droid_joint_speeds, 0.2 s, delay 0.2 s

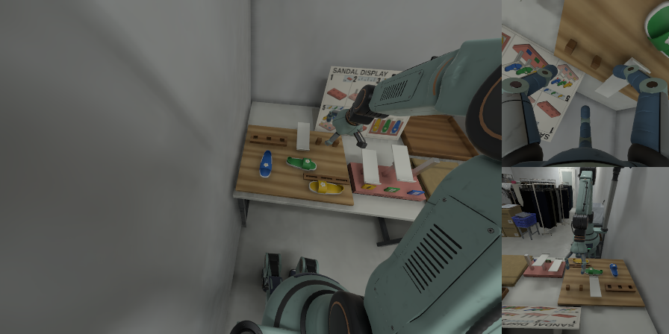R joints 6 17 106 3 20 -98, 557 -61 962, 45 -5 -89, 2 100 -4, 93, tips 0 -55 147, 47 27 147, -47 27 147. Torso joints 232. Base. Camera 42 218 1465, 52 7 -85, 13 -99 0

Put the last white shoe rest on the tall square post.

[-0.34, 0.50, -0.79, -0.17, 0.77, 0.43, 0.35, 0.000, 0.000, 0.000, 0.000, 0.000, 0.000, 0.000, 0.000, 0.000, 0.000, 0.000, 0.000, 0.00]
